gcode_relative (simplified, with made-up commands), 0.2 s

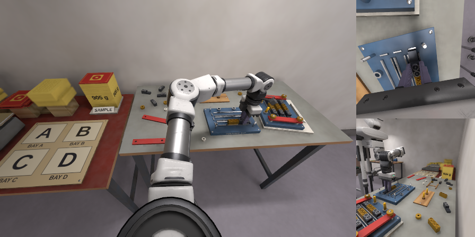R 687 -426 45, 0 -1 -100, -100 8 0, 20. Base. Camera 250 -12 553, 70 -11 -71, -15 -99 0

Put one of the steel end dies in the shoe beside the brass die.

G91 G1 X-0.1 Y0.0 Z-1.2 A0.0 B0.0 C0.0 S29.6
